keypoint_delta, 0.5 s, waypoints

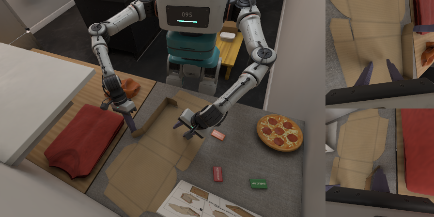R -227 740 410, 17 90 -40, -77 37 52, 0. L 2 740 397, -41 87 27, -72 -49 48, 51. Base. Camera 770, -9 81 58, 99 11 0

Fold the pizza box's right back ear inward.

R565503449484507510483504511 L500511499496496504502501500 B500500500
